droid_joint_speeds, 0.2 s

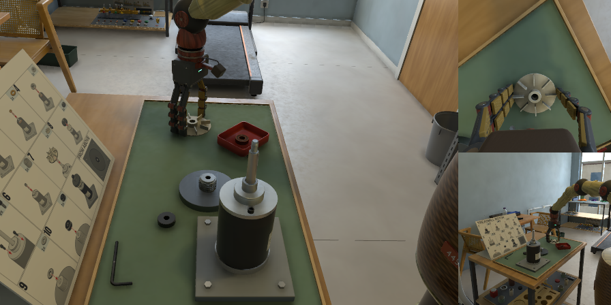R joints 45 59 18 49 0 55 0, 588 -554 24, 0 0 -100, -71 -70 0, 97. Torso joints 248. Base. Camera 790 339 568, -27 -77 -57, -95 29 6

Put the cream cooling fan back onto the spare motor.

[-0.01, -0.25, -0.01, 0.14, 0.00, 0.11, 0.01, 0.29, 0.000, 0.000, 0.000, 0.00]
